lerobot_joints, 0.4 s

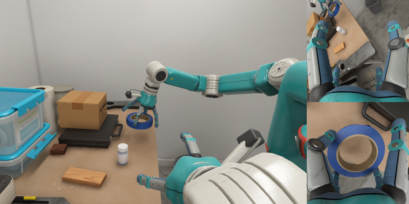R joints 33 61 -17 98 -123 96 -47, 504 -454 106, 27 -10 -96, -32 -95 1, 103, tips 0 -58 124, 81 0 120, 0 58 124, -76 0 122. L joints 55 48 -36 114 -80 64 -116, 418 60 240, -1 -81 -59, -100 1 0, 126, tips 0 73 123, 73 0 123, 0 -73 123, -73 0 123. Torso joints 418. Camera 493 325 480, -5 -93 -36, -100 3 6
{"right_j1.pos": 33.4, "right_j2.pos": 60.9, "right_j3.pos": -17.2, "right_j4.pos": 98.5, "right_j5.pos": -123.3, "right_j6.pos": 95.7, "right_j7.pos": -46.8, "right_grip.pos": 81, "right_thumb_x.pos": 0.0, "right_thumb_y.pos": -58.1, "right_thumb_z.pos": 123.6, "right_index_x.pos": 80.9, "right_index_y.pos": 0.0, "right_index_z.pos": 120.0, "right_middle_x.pos": 0.0, "right_middle_y.pos": 57.9, "right_middle_z.pos": 124.1, "right_ring_x.pos": -75.8, "right_ring_y.pos": 0.0, "right_ring_z.pos": 121.6, "left_j1.pos": 54.8, "left_j2.pos": 48.3, "left_j3.pos": -36.0, "left_j4.pos": 113.6, "left_j5.pos": -79.6, "left_j6.pos": 64.4, "left_j7.pos": -115.8, "left_grip.pos": 100, "left_thumb_x.pos": 0.0, "left_thumb_y.pos": 72.7, "left_thumb_z.pos": 123.1, "left_index_x.pos": 72.8, "left_index_y.pos": 0.0, "left_index_z.pos": 123.1, "left_middle_x.pos": 0.0, "left_middle_y.pos": -72.8, "left_middle_z.pos": 123.1, "left_ring_x.pos": -72.8, "left_ring_y.pos": 0.0, "left_ring_z.pos": 123.1, "t1.pos": 418.1}

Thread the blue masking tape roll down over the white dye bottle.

{"right_j1.pos": 43.9, "right_j2.pos": 52.5, "right_j3.pos": -23.2, "right_j4.pos": 96.3, "right_j5.pos": -124.0, "right_j6.pos": 101.1, "right_j7.pos": -49.5, "right_grip.pos": 70, "right_thumb_x.pos": 0.0, "right_thumb_y.pos": -16.9, "right_thumb_z.pos": 115.6, "right_index_x.pos": 80.8, "right_index_y.pos": 0.0, "right_index_z.pos": 120.0, "right_middle_x.pos": 0.0, "right_middle_y.pos": -2.0, "right_middle_z.pos": 105.1, "right_ring_x.pos": -75.6, "right_ring_y.pos": 0.0, "right_ring_z.pos": 121.6, "left_j1.pos": 54.8, "left_j2.pos": 48.4, "left_j3.pos": -35.9, "left_j4.pos": 113.6, "left_j5.pos": -79.5, "left_j6.pos": 64.5, "left_j7.pos": -116.0, "left_grip.pos": 100, "left_thumb_x.pos": 0.0, "left_thumb_y.pos": 72.7, "left_thumb_z.pos": 123.1, "left_index_x.pos": 72.8, "left_index_y.pos": 0.0, "left_index_z.pos": 123.1, "left_middle_x.pos": 0.0, "left_middle_y.pos": -72.8, "left_middle_z.pos": 123.1, "left_ring_x.pos": -72.8, "left_ring_y.pos": 0.0, "left_ring_z.pos": 123.1, "t1.pos": 418.3}
